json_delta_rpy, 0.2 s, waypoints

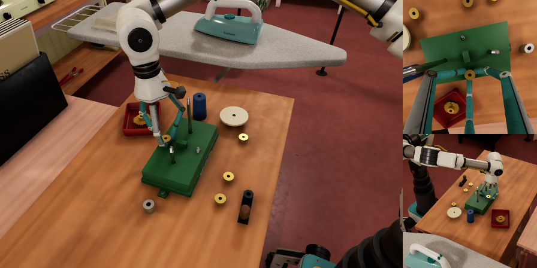R 608 -7 61, -10 -1 -99, 57 82 -7, 21, tips 0 -17 199, 14 9 199, -15 7 199. Camera 286 424 598, 32 -64 -70, -90 -44 -1

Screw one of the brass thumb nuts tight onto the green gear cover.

{"arm": {"position": {"x": 0.0, "y": 0.7, "z": 1.8}, "rotation": {"roll": 0.0, "pitch": 0.1, "yaw": 0.0}, "grip": 0.04, "thumb": {"thumb_x": 0.0, "thumb_y": 8.0, "thumb_z": -2.0}, "index": {"index_x": -9.9, "index_y": -5.1, "index_z": -3.0}, "middle": {"middle_x": 11.1, "middle_y": -5.0, "middle_z": -3.0}}}
